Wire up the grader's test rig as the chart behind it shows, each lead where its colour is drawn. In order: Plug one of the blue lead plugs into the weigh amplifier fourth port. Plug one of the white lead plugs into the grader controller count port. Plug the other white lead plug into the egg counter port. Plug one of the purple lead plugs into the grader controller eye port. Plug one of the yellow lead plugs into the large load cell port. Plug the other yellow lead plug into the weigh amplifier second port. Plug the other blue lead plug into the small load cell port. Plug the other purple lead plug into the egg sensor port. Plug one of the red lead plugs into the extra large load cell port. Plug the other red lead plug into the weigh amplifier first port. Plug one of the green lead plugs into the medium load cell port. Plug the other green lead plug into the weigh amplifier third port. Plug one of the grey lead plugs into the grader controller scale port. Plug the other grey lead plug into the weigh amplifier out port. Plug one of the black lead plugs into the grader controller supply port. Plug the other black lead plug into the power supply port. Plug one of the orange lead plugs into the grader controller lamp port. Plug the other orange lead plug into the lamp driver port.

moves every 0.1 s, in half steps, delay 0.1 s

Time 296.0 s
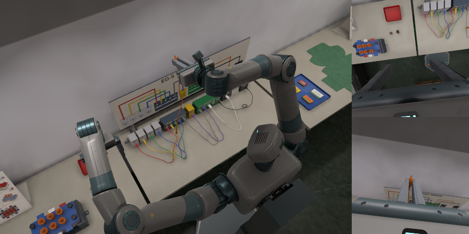C555 R493667434451534580585500552011e595671423 L416746362500600500585500553128e453702289

hold
hold
hold
hold
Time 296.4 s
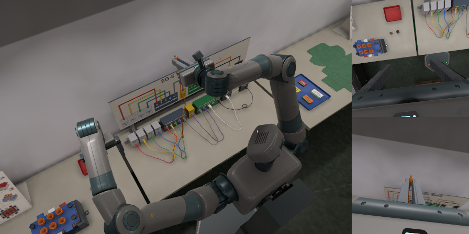C555 R493667434451534580585500552011e595671423 L416746362500600500585500553128e453702289

hold
hold
hold
hold
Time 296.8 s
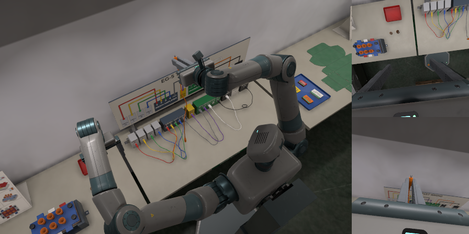C555 R493667434451534580585500552011e595671423 L416746362500600500585500553128e453702289

hold
hold
hold
hold
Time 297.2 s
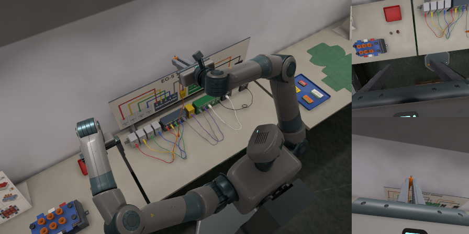C555 R493667434451534580585500552011e595671423 L416746362500600500585500553128e453702289

hold
hold
hold
hold
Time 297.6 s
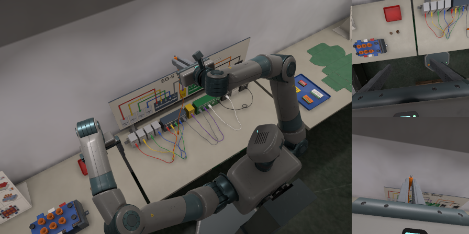C555 R493667434451534580585500552011e595671423 L416746362500600500585500553128e453702289

hold
hold
hold
hold
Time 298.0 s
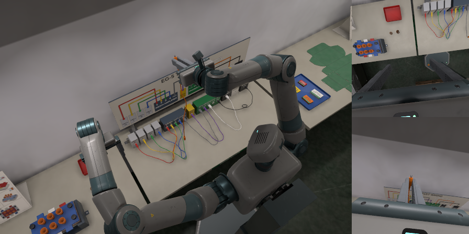C555 R493667434451534580585500552011e595671423 L416746362500600500585500553128e453702289

hold
hold
hold
hold
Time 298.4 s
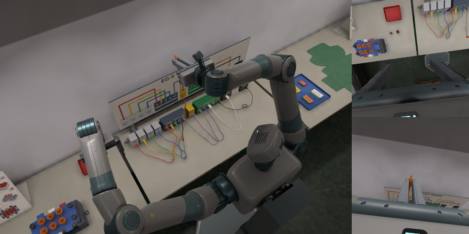C555 R493667434451534580585500552011e595671423 L416746362500600500585500553128e453702289

hold
hold
hold
hold
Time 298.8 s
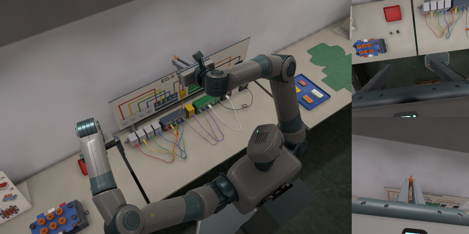C555 R493667434451534580585500552011e595671423 L416746362500600500585500553128e453702289

hold
hold
hold
hold
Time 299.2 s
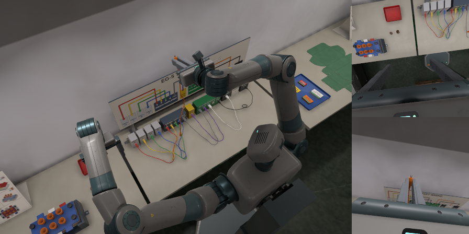C555 R493667434451534580585500552011e595671423 L416746362500600500585500553128e453702289

hold
hold
R526506511498500500500
R549512523496500498500
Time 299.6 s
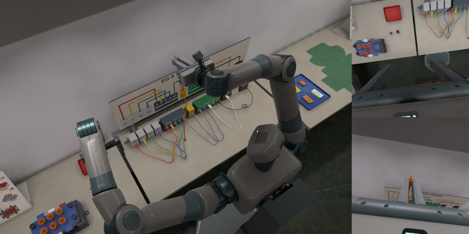C555 R493667434451534580585500552011e595671423 L416746362500600500585500553128e453702289

R585524544494500498500
R611532559494500496500e588506578
R630538571492500496500e608512587
R640542575492502496500e616518589
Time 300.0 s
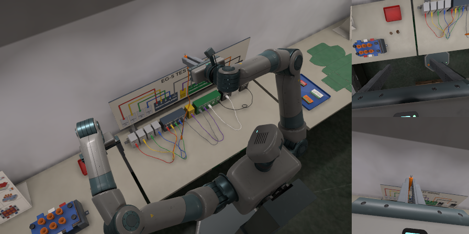C555 R508672442451537579585500553011e609671435 L416746362500600500585500553128e453702289

R644544575490502494500e620528589
R644544573490502494500e622536585
R644546573490502494500e624544579
R644546575490502494500e626552573
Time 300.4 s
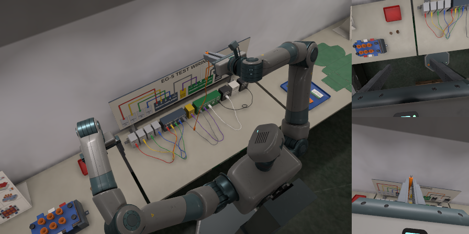C555 R532679455452542577585501552011e630677449 L416746362500600500585500553128e452702289

R646546577490500494500e628560567
R646544577490500494500e629568561
R646546577492500494500e629574555
R644548577492502494500e627580547
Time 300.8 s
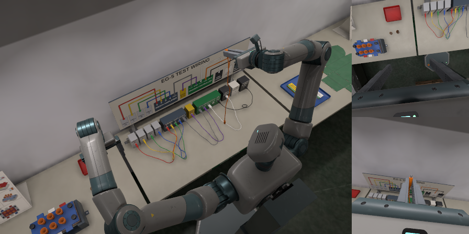C555 R555687468453547575585501553011e652687460 L417746362500600500585500553128e452702288

R644548577492502494500e625586539
R642548577490502494500e623594531
R642550577490502494500e620598523
R642550577490502494500e618602515
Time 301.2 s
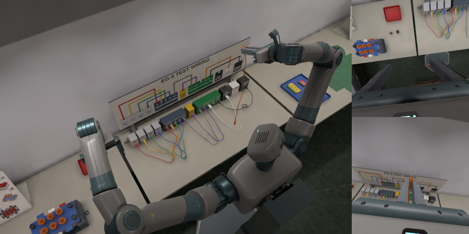C555 R578695481455552572585500552011e673702465 L416746362500600500585500553128e452703288

R644550577492500494500
R642550577492500494500
R642552577492500496500
R640552577492502496500
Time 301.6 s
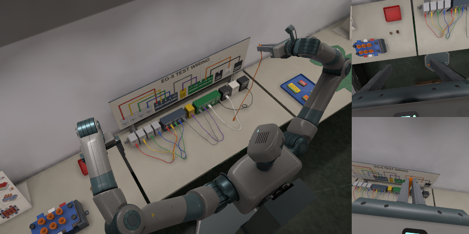C555 R601704494457557570585500553011e692720466 L417746362500600500585500553128e452703289

R640554577490502494500e587598478
R638556575490502494500e579592472
R634568571488502492500e573592470
R627584565486502490500e563588469
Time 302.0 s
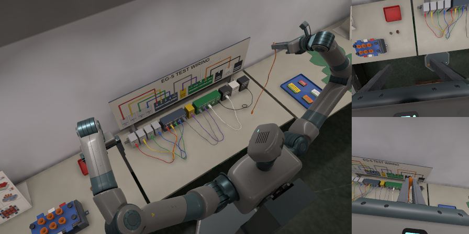C555 R624713507459562566585501552011e706736462 L417746362500600500585500553128e452702289

R609608553482502488500
R585630538478500485500
R546650517474500483500
R510660498470500481500
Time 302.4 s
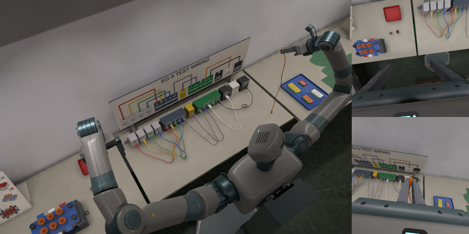C555 R639733514464572559585501552011e714750457 L417746362500600500585500553128e452702289

R474660481470500481500
R453658471470500481500
R435650464470500481500
R425646462470500483500
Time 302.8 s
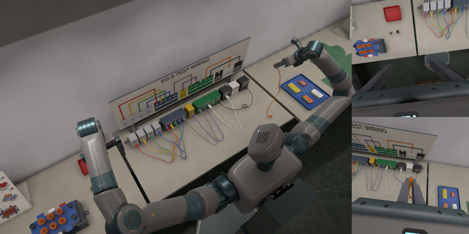C555 R633760511472585546586500552011e714755457 L417746362500600500585500553128e452702289

R417640466472500483500e463484539
R413638470472500483500
R411636476474500485500
R408636482474500485500
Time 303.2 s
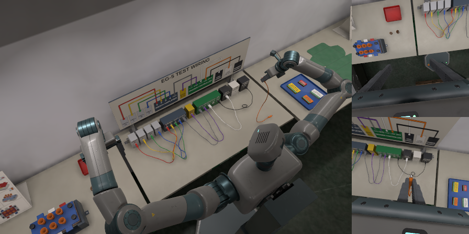C555 R619783507481593532586500551011e707752465 L417746362500600500585500553128e452702289

R406634492476500487500
R404632500478500487500
R402630506480500490500e398500574
R402630510480500490500e388506573
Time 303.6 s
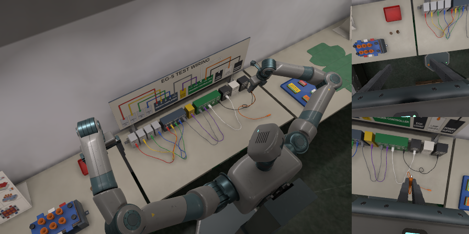C555 R603806506489598518586500551011e693752477 L417746362500600500585500553128e452702288

R402628514480498490500e384512569
R402626516480498490500
R403624522482500490500
R407622526486500492500
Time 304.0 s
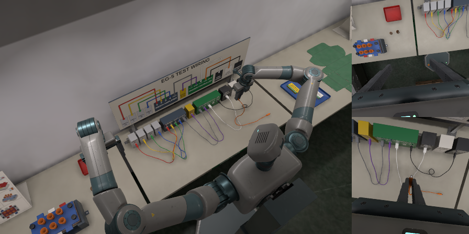C555 R586827509496600507585500552011e673755488 L417746362500600500585500553128e452703288

R413620534488500494500
R419618542492500496500
R427612552494500498500e391552527
R435608560
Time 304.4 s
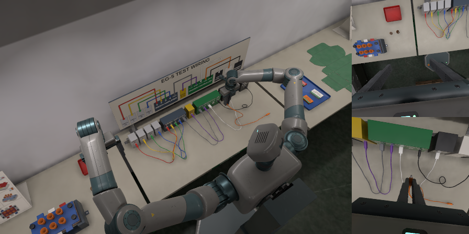C555 R573847515500600499586500552011e654763495 L416746362500600500585500553128e452703288

R445600563
R455592561
R467578551
R477562541
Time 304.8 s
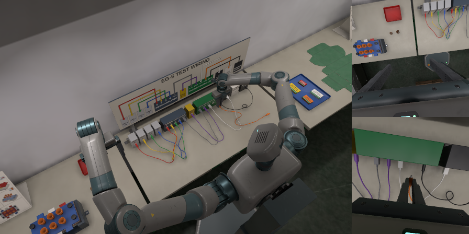C555 R564863525500600499586501552011e641772497 L416746362500600500585500553128e452703288

R485536528
hold
R498502506502500500500
hold
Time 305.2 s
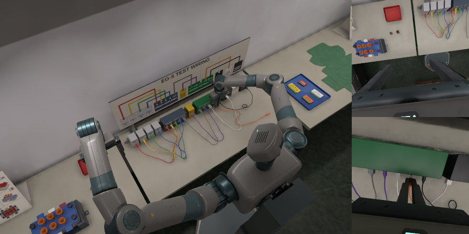C555 R562868528500600500586501552011e638775497 L416746362500600500585500553128e452703288

hold
hold
R500498506
R496498512
R492498514
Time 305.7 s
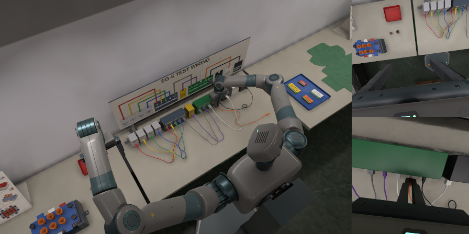C555 R562868529500600500586500552011e637775497 L416746362500600500585500553128e452703288

R492498516
R492498514
R492498514
R494496516
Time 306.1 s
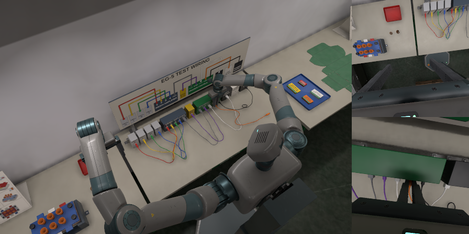C555 R560868531500600500586500552011e634776497 L416746362500600500585500553128e452703288

R494496516e476498501
R492496518
R489498522
hold
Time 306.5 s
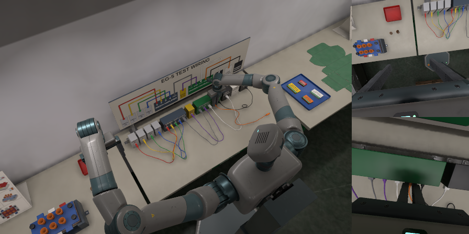C555 R559868532501600498585500552011e631776497 L417746362500600500585500553128e452702288

hold
hold
hold
hold
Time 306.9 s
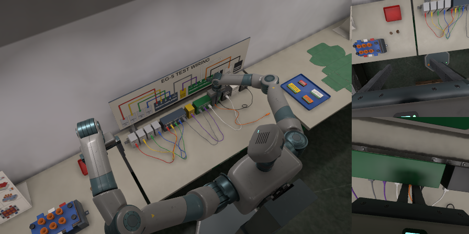C555 R559868533501600498585500552011e630776497 L417746362500600500585500553128e452702289

R500498506
R504498498
hold
hold
hold
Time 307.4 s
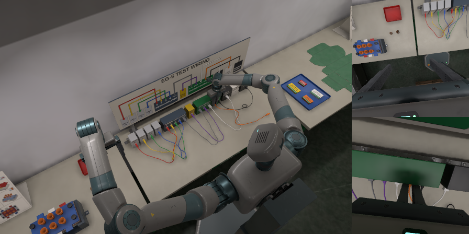C555 R559868533500600499585500552011e632776497 L416746362500600500585500553128e452702288

hold
R502496498
hold
hold
R504496496
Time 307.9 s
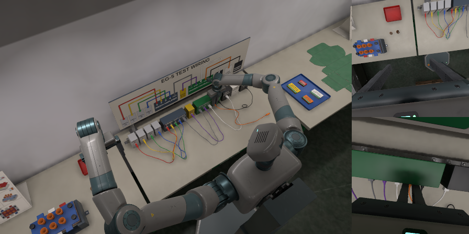C555 R559868533500600500585500552011e633776497 L416746362500600500585500553128e452703288

hold
hold
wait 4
R502498498
R502498498500500500500
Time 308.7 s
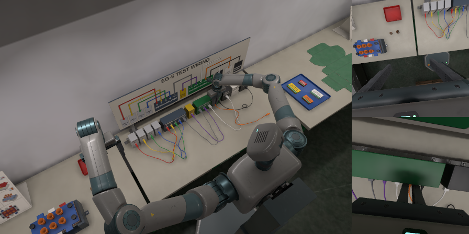C555 R559868533500600500585500552011e633776497 L416746362500600500585500553128e452703288

hold
hold
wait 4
R502498498500500500511
hold
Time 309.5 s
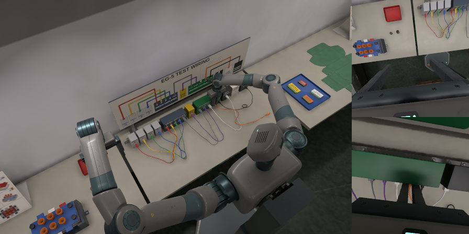C555 R559869533500600500585500552011e633776497 L416746362500600500585500553128e452703288

hold
hold
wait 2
R508476492
R516456480
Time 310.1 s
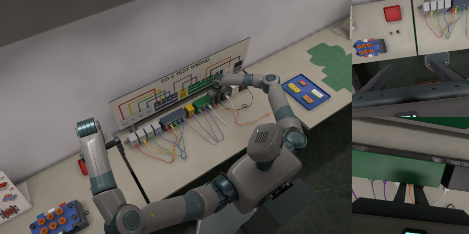C555 R559868533500600500585500552022e633775497 L416746362500600500585500553128e452703288

R537444459500504500500
R559448437500510500503
R590464436498524500500e602476490
R613478449498540500500e614478485
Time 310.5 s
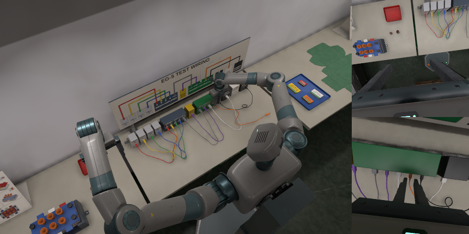C555 R565861526500600501587500549025e645770496 L416746362500600500585500553128e452702288

R631490465498552500500
R639498475498560500505
R640498481498564500500
R640500481498564500500
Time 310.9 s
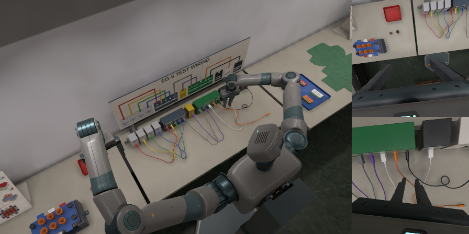C555 R585859520500600500597500522030e666769492 L417746362500600500585500553128e453703288

R638500481500564500500
R638498481500564500505e611498447
R638498483500564500500e609496441
R638498483498564500503e606492436
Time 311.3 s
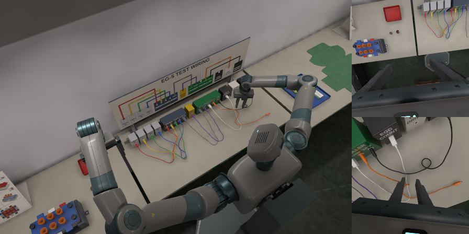C555 R608859517499600501599501486035e686768483 L417746362500600500585500553128e452702288

R638500483498564500500
R636498483500564500500
R636500483500564498500
R636502483500564498505
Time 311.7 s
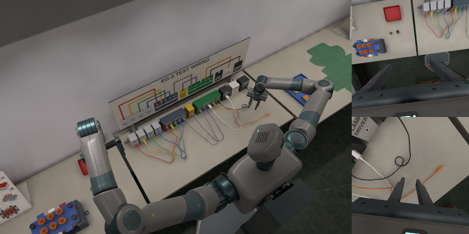C555 R631859515499600500587501451038e703768470 L417746362500600500585500553128e452702288

R628514483500566500500
R614526485500566500500
R582540490500558500500
R550544493500546498500
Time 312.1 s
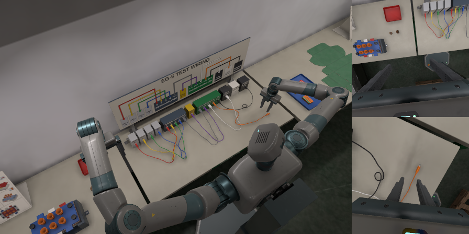C555 R651862512499600501563501422043e714769459 L417746362500600500585500553128e452702289

R522534497500528498500
R508518498
R502506498500504500500
hold
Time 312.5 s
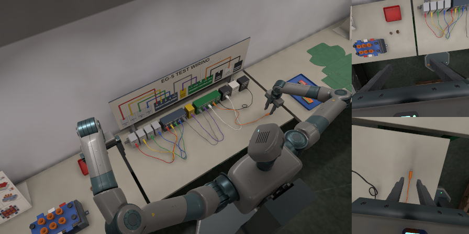C555 R655867512500600500550500413043e714770458 L417746362500600500585500553128e452702289

hold
hold
hold
hold
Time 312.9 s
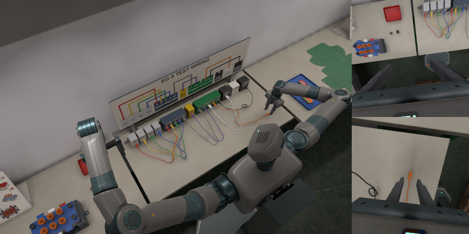C555 R655867512500600500550500413043e714770458 L417746362500600500585500553128e452702289

R498498498
hold
R498498498
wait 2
R506516502500500500483
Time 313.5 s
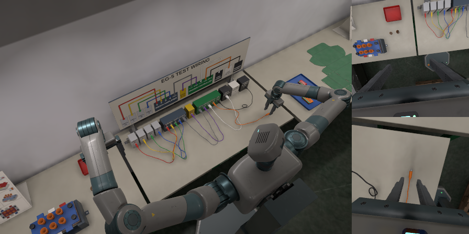C555 R655867512500600500550500413043e714770458 L417746362500600500585500553128e452702289

R512534506500500500476
R514548508
R512548506
R508542504
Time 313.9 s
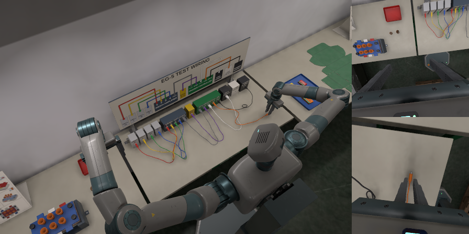C555 R657874513500600500550500413019e713771460 L417746362500600500585500553128e452702289

R504534500
hold
hold
R500502498
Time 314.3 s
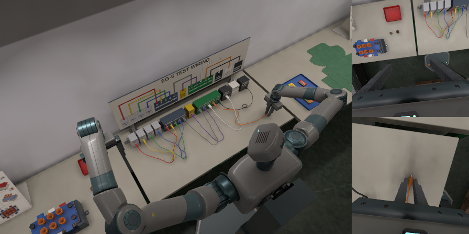C555 R657878514500600500550500413019e712772461 L417746362500600500585500553128e452702289

hold
hold
hold
R502498498500498500482
hold
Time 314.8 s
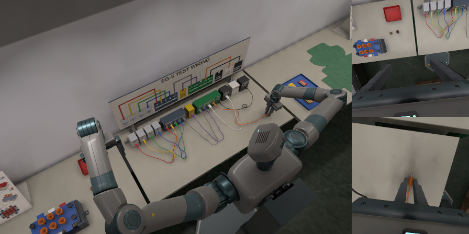C555 R657878514500600500550500413019e712772461 L417746362500600500585500553128e452702289

hold
hold
R500484498
R500462498500494500500
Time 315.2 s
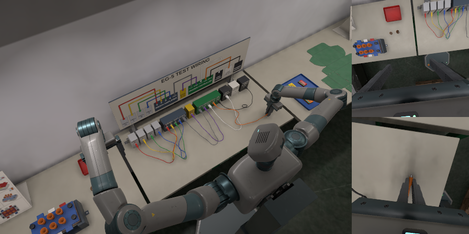C555 R657878513500600500550500414011e712772461 L417746362500600500585500553128e452702289

R496432500500480500500
R492402504500458500500
R474390515500440500500
R447396533500428500500
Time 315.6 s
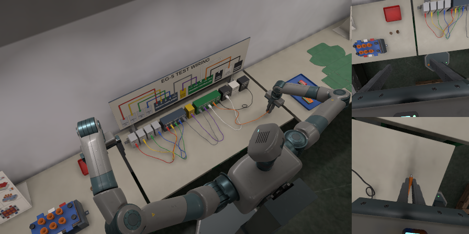C555 R656865514500600500566500425011e714769459 L417746362500600500585500553128e452702289

R421418550500422500500e447484561
R400440566500422500500e422484582
R392460574500424500500e406484588
R390478579500424500500e396490590
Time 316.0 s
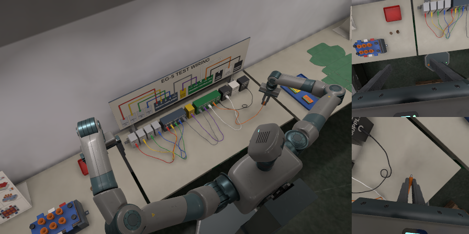C555 R641854524500600500592500460011e704767469 L417746362500600500585500553128e452702289

R392494584502424500500e388496585
R394510586502426500500
R398522588502426500500
R402532588502428500500
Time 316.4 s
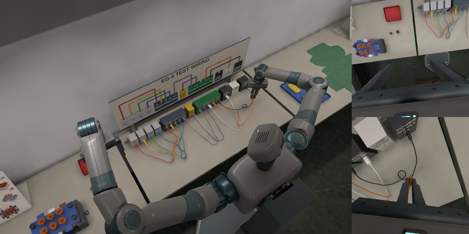C555 R624854539500600499600500501011e685767483 L417746362500600500585500553128e452703288

R412542584502430500500
R424552576502434500500
R443558563504442500500e401534534
R461556547504452500500e417532526
